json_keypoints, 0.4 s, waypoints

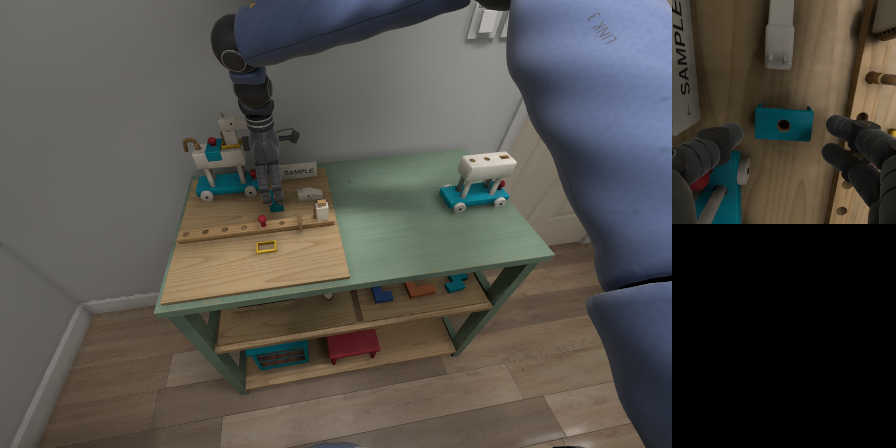R 760 156 77, -1 0 -100, -99 -15 1, 79, tips 0 -51 177, 15 50 178, -15 50 178. Camera 137 -3 590, 68 -1 -73, -2 -100 0
{"arm": {"points": [761.0, 156.5, 197.2, 809.2, 163.6, 76.8, 711.2, 148.8, 77.5], "thumb": [0.0, -51.5, 176.8], "index": [15.2, 50.3, 177.8], "middle": [-15.2, 50.0, 177.8]}}

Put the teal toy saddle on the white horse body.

{"arm": {"points": [760.2, 156.0, 156.3, 809.7, 163.5, 36.4, 711.3, 148.6, 36.2], "thumb": [0.0, -51.8, 176.8], "index": [15.2, 50.6, 177.8], "middle": [-15.2, 50.3, 177.8]}}
